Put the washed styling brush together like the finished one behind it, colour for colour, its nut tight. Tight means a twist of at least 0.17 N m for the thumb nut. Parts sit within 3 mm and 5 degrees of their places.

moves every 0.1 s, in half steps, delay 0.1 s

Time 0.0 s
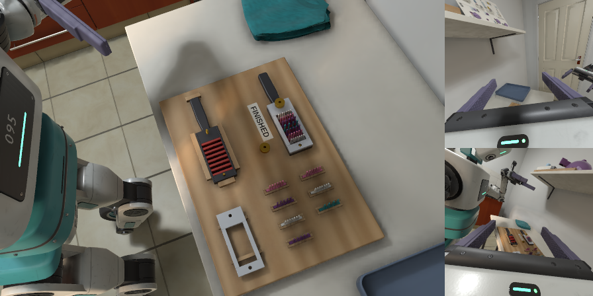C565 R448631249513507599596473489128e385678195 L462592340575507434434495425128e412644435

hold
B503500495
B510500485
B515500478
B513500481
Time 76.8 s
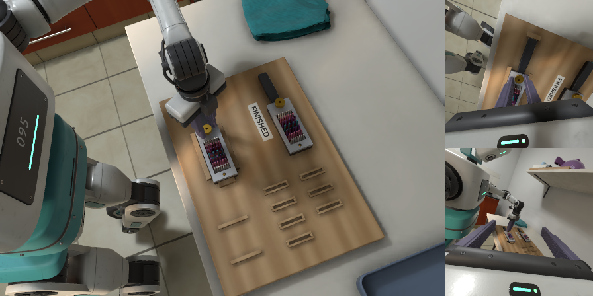C565 R449631246518507598595473484128e384678194 L468698353500600500550500586027e437631422

L500500500500384500500
L500500500500384500500
L500500500500384500500
L500502500500384498500
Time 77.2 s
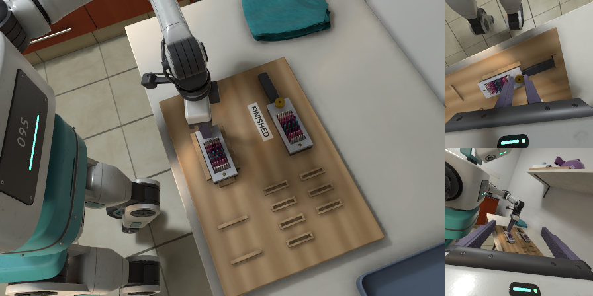C565 R449631246518507598595473484128e384678194 L468698353500600500466500594027e438633422

L500502500500384498500
L500500500500384500500
L500500500500384500500
L500500500500384500500e500498500
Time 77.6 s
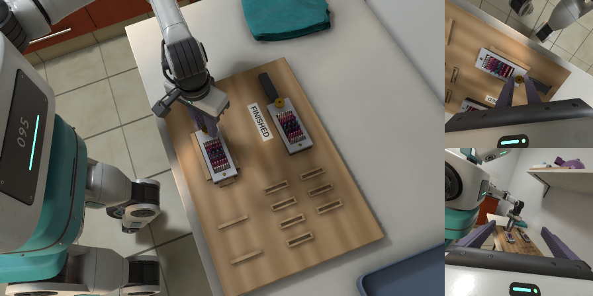C565 R449631246518507598595473484128e384678194 L468698353500600500406500534027e437634421

L500500500500384498500
L500500500500384498500
L498500500500384500500
L500500500500384500500
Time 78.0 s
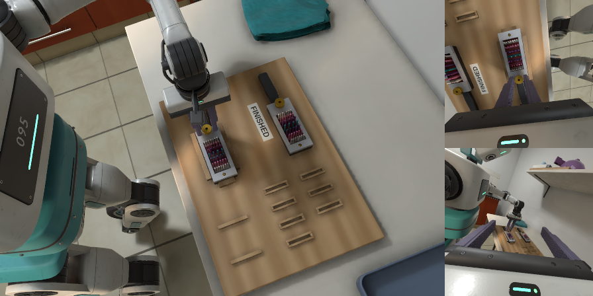C565 R449631246518507598595473484128e384678195 L468698353500600500413500450027e437635421

L500500500500384498500
L500500500500384498500
L500500500500386500500
L500500500500386500500e500500500
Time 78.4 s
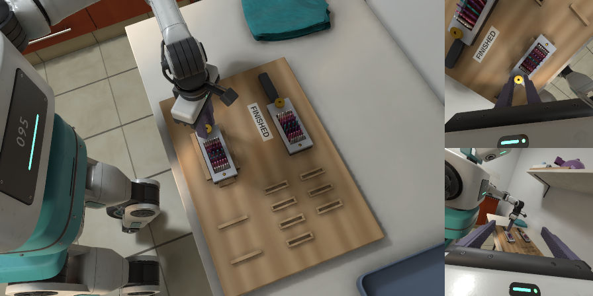C565 R449631246518507598595473484128e384678195 L468698353500600500483500401027e437637421

L500500500500384500500
L500500500500384500500
L500502500500384500500
L500502500500384500500
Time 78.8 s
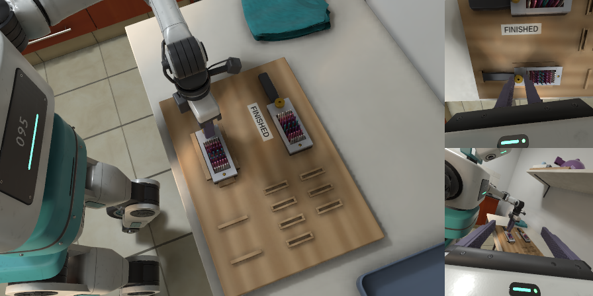C565 R449631246518507598595473484128e384678195 L468699353500600500572500431027e437638421

L500504500500390500500
L500508500500418500500
L500512500502452500500
L500508500502480500500
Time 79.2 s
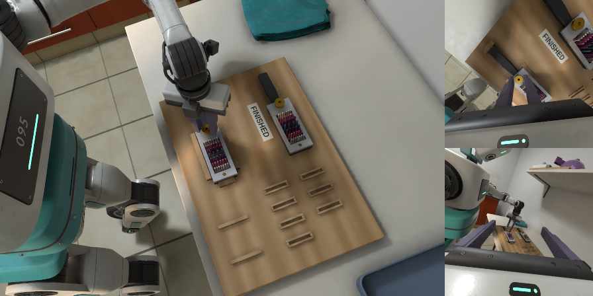C565 R449631246518507598595473484128e384678195 L468700353500600500599500483027e437640421

L500502500500494500486
L500500500
hold
hold
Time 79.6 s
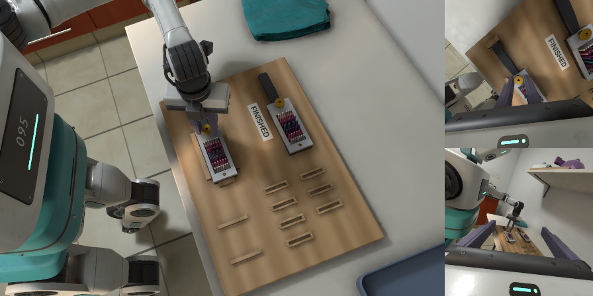C565 R449631246518507598595473484128e384678195 L468700353500600500599500489026e437640421

hold
hold
L500500500500508500500
L500500500500548500500
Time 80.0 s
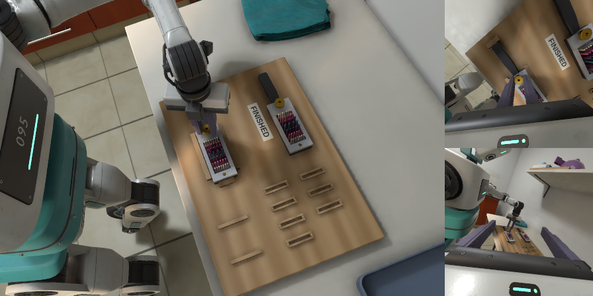C565 R449631246518507598595473484128e384678195 L468700353500600500599500486022e437640421

L500500500500590500500
L500500500500608500500e501486504
L502500500500612500500
L502500500500612500500
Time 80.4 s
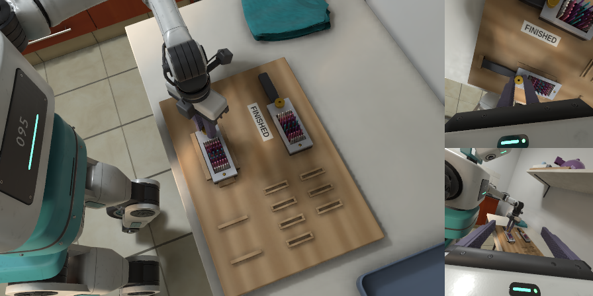C565 R449631246518507598595473484128e384678195 L467700353500600500563500422022e437638421

L502500500500612500500
L502500498500612500500
L502500498500612500500
L502500498500614500500
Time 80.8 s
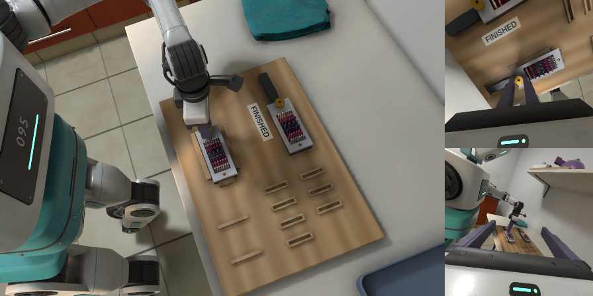C565 R449631246518507598595473484128e384678195 L467700353500600500474500404022e437637422

L502502498500614500500
L502500498500612500500
L501500496500612500500e504488497
L501500496500614500500
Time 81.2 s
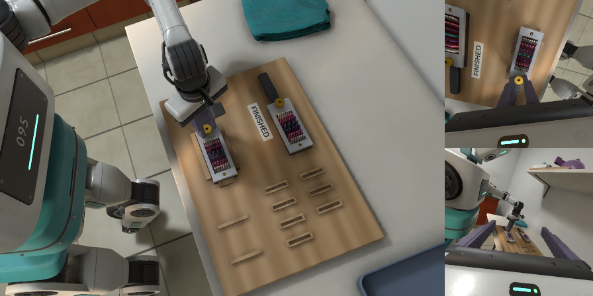C565 R449631246518507598595473484128e384678195 L467700354500600500415500447022e437635422

L501500496500614500500
L501500496500612500500
L501500496500612502500
L501500496500614502500
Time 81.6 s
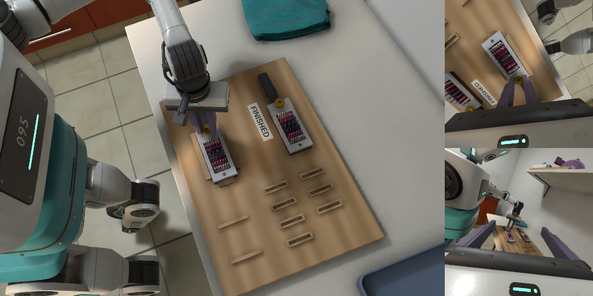C565 R449631246518507598595473484128e384678195 L468700354500600500404500528022e437634422

L499502496500614500500
L499502496500612500500
L499500496500612502500
L500500498500612502500e502488500
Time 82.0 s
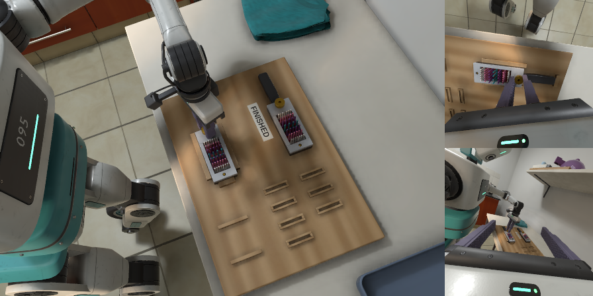C565 R449631246518507598595473484128e384678195 L468701353500600500458500591022e437633422

L500502498500614502500
L500500498500614502500
L500500498500612502500
L500502498500612500500
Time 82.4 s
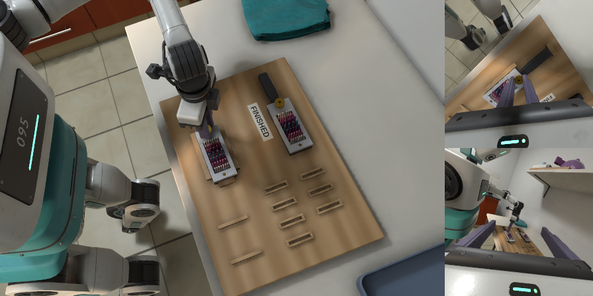C565 R449631246518507598595473484128e384678195 L468701353500600500541500591022e437632422

L500502500500606500500
L500500500500566500500
hold
L500500500500504500500
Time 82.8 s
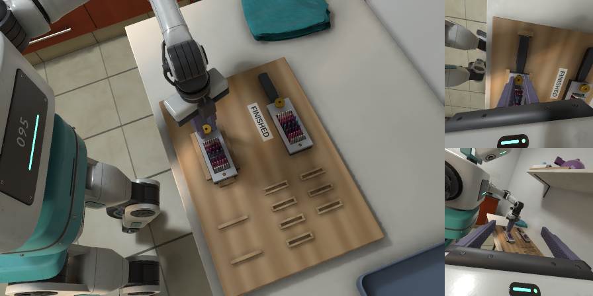C565 R449631246518507598595473484128e384678195 L468701353500600500580500560022e437632422

hold
hold
L500500500500500500510
L500500500500500500505
hold
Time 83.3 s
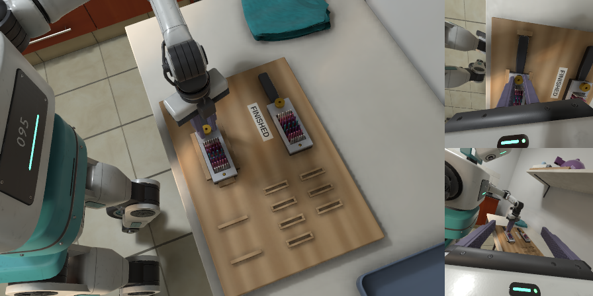C565 R449631246518507598595473484128e384678195 L468701353500600500580500560026e437632422

hold
hold
hold
L500500500500496500500
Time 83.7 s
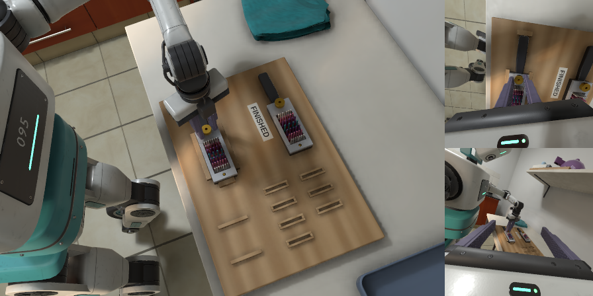C565 R449631246518507598595473484128e384678195 L468701353500600500580500560027e437632422

L500494500500486500500
L500488500500468500500
L500490500500434500500
L500494500500402500500e502494498
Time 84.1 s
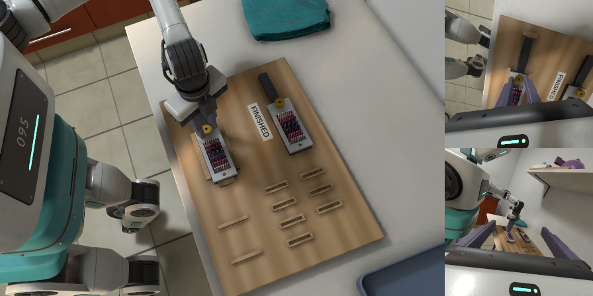C565 R449631246518507598595473484128e384678195 L468699353500600500561500579027e437631422

L500498500500388500500
L500500500500384500500
L500500500500384500500
L500500500500384500500
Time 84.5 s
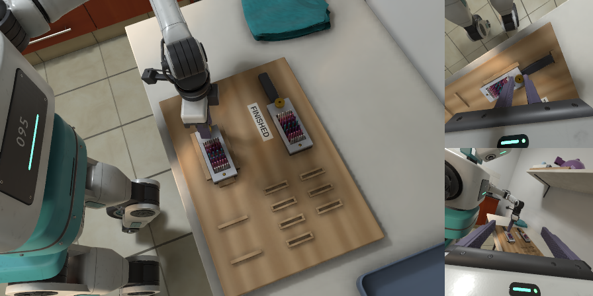C565 R449631246518507598595473484128e384678195 L468699353500600500479500598027e437632422

L500500500500384500500
L500500500500384500500
L500500500500384500500e500500500
L500500500500384498500
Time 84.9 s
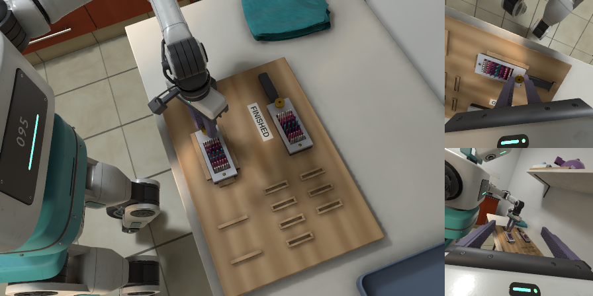C565 R449631246518507598595473484128e384678195 L468699353499600500412499547027e437632422

L500500500500384498500
L500500500500384500500
L500500500500384500500
L500500500500384500500
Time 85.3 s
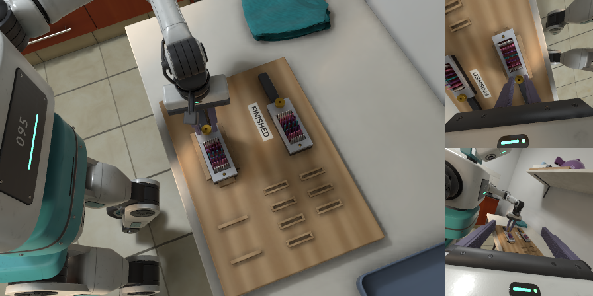C565 R449631246518507598595473484128e384678195 L468699353500600500408500462027e437634422

L500500500500384500500e500502500
L500500500500384498500
L500500500500384498500
L500500500500384500500
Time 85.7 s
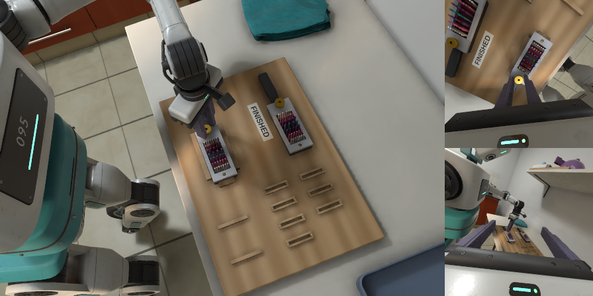C565 R449631246518507598595473484128e384678195 L468699353500600500470500405027e437635422

L500500500500384500500e500502500
L500500500500384500500
L500500500500384500500
L500500500500384500500
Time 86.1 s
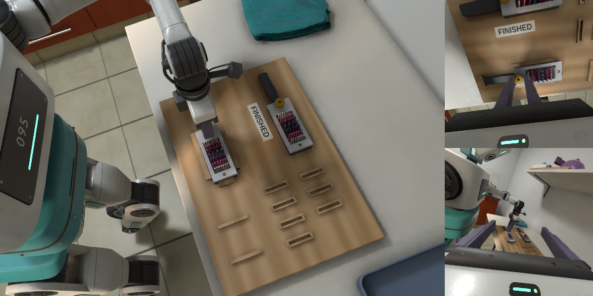C565 R449631246518507598595473484128e384678195 L468699353500600500554500416027e437636422

L500502500500384500500
L500504500502390500500
L500510500502420500500e502502498
L500512500500454500500
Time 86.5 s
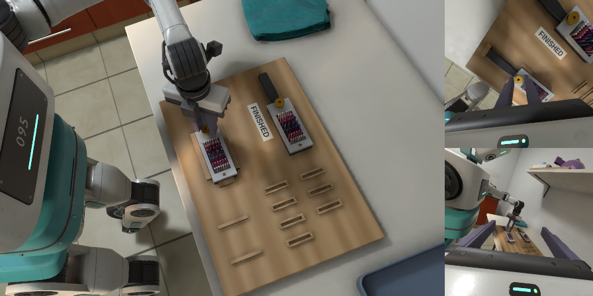C565 R449631246518507598595473484128e384678195 L468700353500600500597500477027e437637421

L500508500500478500500
L500504500500494500486
hold
hold
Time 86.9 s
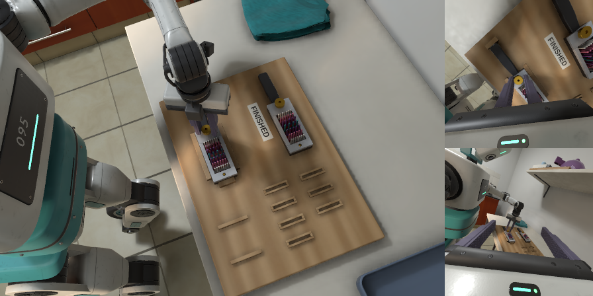C565 R449631246518507598595473484128e384678195 L468701353499600500599501486023e437638421

hold
L500500500500508500500
L500500500500546500500
L500500500500588500500
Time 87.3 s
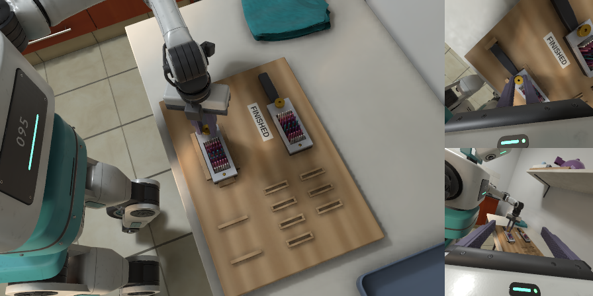C565 R449631246518507598595473484128e384678195 L468701353500600500596500472022e437638421

L500500500500608500500
L502500500500612500500
L502500500500612502500
L502500500500612502500
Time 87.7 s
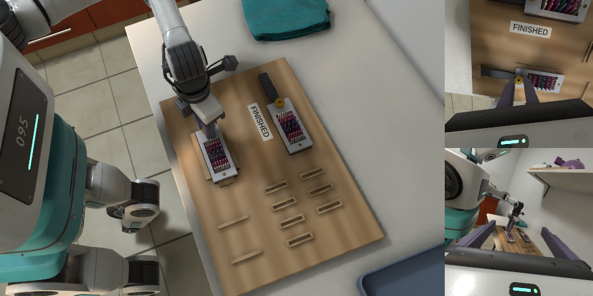C565 R449631246518507598595473484128e384678195 L467701353500600500544500410022e437637422

L502500498500612500500
L502500498500612500500e504488497
L502500498500612500500
L502500498500612500500
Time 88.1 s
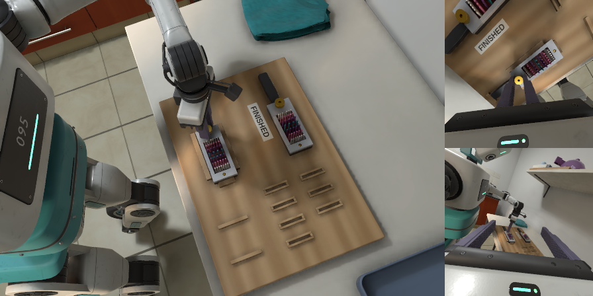C565 R449631246518507598595473484128e384678195 L467701353500600500462500407022e437635422

L502500498500612500500
L501500496500612500500
L501500496500612502500
L501500496500612502500
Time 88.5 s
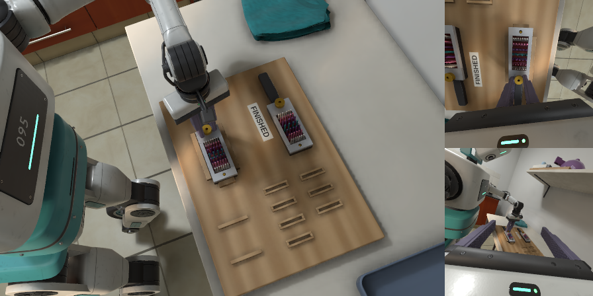C565 R449631246518507598595473484128e384678195 L468701354500600500406500467022e437634422

L501500496498612500500
L501500496498614500500e502490498
L501500496500614500500
L499500496500612502500
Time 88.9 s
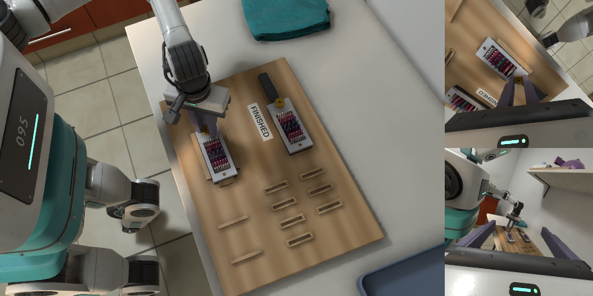C565 R449631246518507598595473484128e384678195 L468701354500600500413500549022e437632422

L499500496500612502500
L499500496500612502500
L500500498500612502500
L500500498500612502500
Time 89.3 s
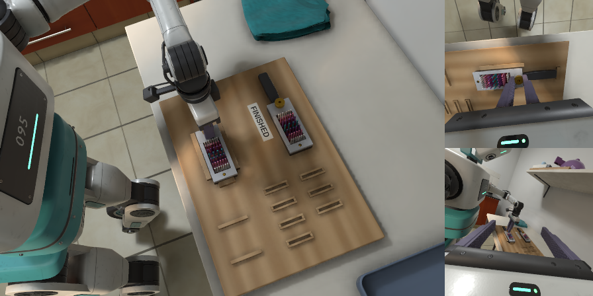C565 R449631246518507598595473484128e384678195 L468701353500600500479500598022e437632422

L500502498500612502500
L500502498500612502500
L500500498500612502500e502490500
L500500498500604500500
